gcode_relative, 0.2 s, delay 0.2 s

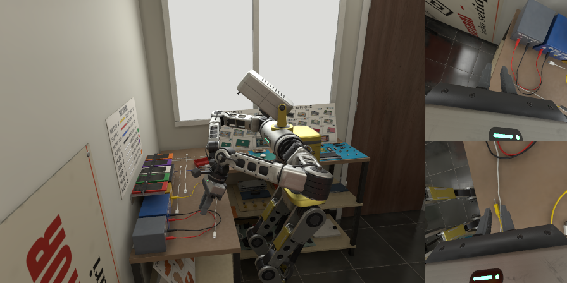R 363 -17 61, 0 39 -92, 100 0 0, 21. L 447 370 205, 43 6 -90, 14 -99 0, 21. Base. Camera 448 1152 740, -6 -94 -34, -99 8 -6

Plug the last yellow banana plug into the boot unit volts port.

T1 G91 G1 X0.1 Y0.2 Z-0.6
